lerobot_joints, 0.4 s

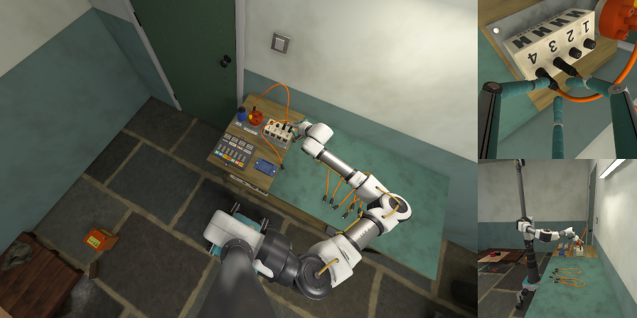R joints 81 37 -95 107 56 -49 43, 685 20 134, 45 43 -78, 63 47 62, 28, tips 0 -20 200, 17 11 200, -17 11 200. Torso joints 389. Base. Camera 43 20 1068, 32 18 -93, 47 -88 0
{"j1.pos": 80.9, "j2.pos": 36.7, "j3.pos": -95.1, "j4.pos": 106.6, "j5.pos": 56.2, "j6.pos": -48.8, "j7.pos": 42.6, "grip.pos": 16, "thumb_x.pos": 0.0, "thumb_y.pos": -20.2, "thumb_z.pos": 199.5, "index_x.pos": 17.5, "index_y.pos": 11.4, "index_z.pos": 200.2, "middle_x.pos": -17.3, "middle_y.pos": 11.2, "middle_z.pos": 200.2, "t1.pos": 389.1, "forward.pos": 0.0, "left.pos": 0.0, "turn_left.pos": 0.0}

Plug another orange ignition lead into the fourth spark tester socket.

{"j1.pos": 80.9, "j2.pos": 37.5, "j3.pos": -95.1, "j4.pos": 107.7, "j5.pos": 56.0, "j6.pos": -49.0, "j7.pos": 42.9, "grip.pos": 15, "thumb_x.pos": 0.0, "thumb_y.pos": -18.1, "thumb_z.pos": 199.5, "index_x.pos": 17.4, "index_y.pos": 10.2, "index_z.pos": 199.7, "middle_x.pos": -16.9, "middle_y.pos": 10.2, "middle_z.pos": 199.7, "t1.pos": 389.2, "forward.pos": -0.1, "left.pos": 0.1, "turn_left.pos": 0.0}
